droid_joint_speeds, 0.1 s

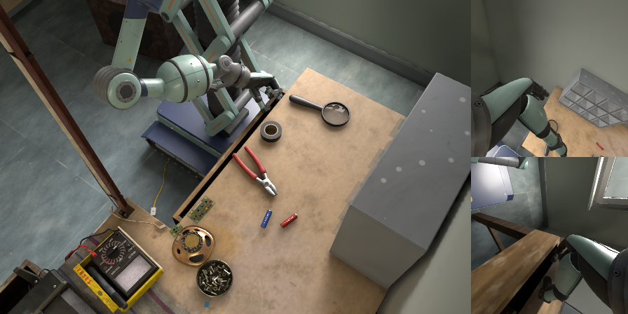R joints 15 59 -77 125 -27 -38 -9, 360 -169 -21, 82 -16 -55, 0 96 -28, 21, tips 18 22 107, 17 72 108, 7 44 67, -10 42 59. L joints 93 30 -67 141 63 -104 164, 412 3 411, 29 -71 -64, -75 -58 31, 96, tips 15 12 123, 21 -106 124, 4 -106 125, -13 -107 122. Torso joints 463. Camera 781 -870 1127, -32 37 -87, 81 59 -4

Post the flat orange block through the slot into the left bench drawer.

[0.00, 0.00, 0.00, 0.00, 0.00, 0.00, 0.00, 0.71, -0.002, -0.029, 0.005, -0.005, 0.030, 0.005, 0.000, -0.005, 0.024, 0.000, -0.005, 0.020, 0.00, 0.00, 0.00, 0.00, 0.00, 0.00, 0.00, 0.00, 0.000, 0.000, 0.000, 0.000, 0.000, 0.000, 0.000, 0.000, 0.000, 0.000, 0.000, 0.000, 0.000]
